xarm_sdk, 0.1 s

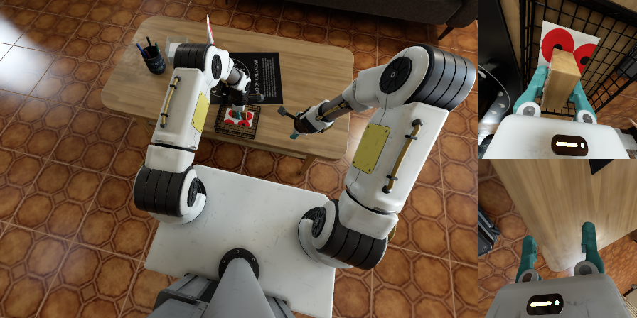R 452 -100 127, 41 10 -91, 91 -1 41, 72. L 515 140 36, 0 0 -100, -100 -4 0, 29. Camera -3 14 848, 35 9 -93, 24 -97 0
right.set_servo_cartesian([452.0, -99.6, 126.7, 155.6, -5.4, 91.5])
right.set_gripper_position(847)
left.set_servo_cartesian([515.4, 139.9, 35.5, 179.8, 0.1, -87.7])
left.set_gripper_position(343)

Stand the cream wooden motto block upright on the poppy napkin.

right.set_servo_cartesian([452.1, -99.5, 126.6, 155.6, -5.4, 91.5])
left.set_servo_cartesian([515.3, 139.8, 35.2, 179.8, 0.1, -87.7])
left.set_gripper_position(544)
